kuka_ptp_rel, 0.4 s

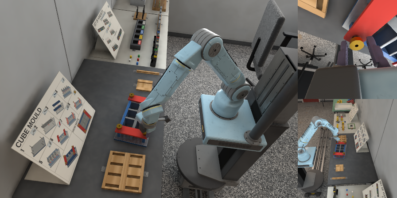R joints -25 39 11 104 -22 44 -9, 488 274 93, 0 0 -100, 64 -77 0, 38. Torso joints 515. Base. Camera 511 857 928, -1 -70 -71, -99 -8 10

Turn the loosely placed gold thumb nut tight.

PTP_REL {A1 10.06, A2 0.50, A3 12.26, A4 2.66, A5 -12.29, A6 0.76, A7 -40.07}
